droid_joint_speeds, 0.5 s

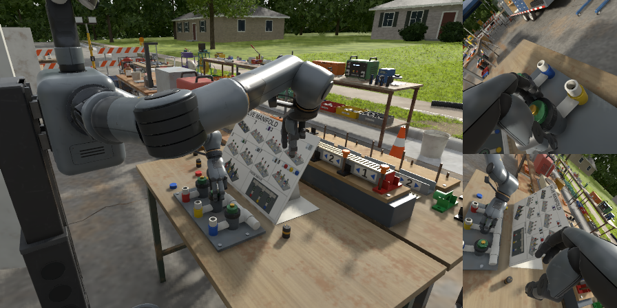R joints 26 97 -16 106 123 -67 -39, 520 -361 369, 0 0 -100, 54 84 0, 46, tips 17 16 124, 26 78 125, 6 78 125, -13 40 67. L joints 51 38 -71 103 82 -53 -39, 450 -41 85, 1 2 -100, 23 97 2, 70, tips 17 -4 124, 28 -90 125, 6 -90 125, -13 -40 66. Torso joints 769. Base. Camera -14 -903 665, 49 78 -39, 85 -53 0

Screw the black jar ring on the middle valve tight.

[0.00, 0.00, 0.00, 0.00, 0.00, 0.00, 0.00, 0.53, 0.000, 0.000, 0.000, 0.000, 0.000, 0.000, 0.000, 0.000, 0.000, 0.000, 0.000, 0.000, -0.67, -0.14, 0.11, 0.33, -2.07, -0.25, 2.46, 0.28, 0.000, 0.000, 0.000, 0.000, 0.000, 0.000, 0.000, 0.000, 0.000, 0.000, 0.000, 0.000, 0.000, 0.000, 0.000, 0.000]
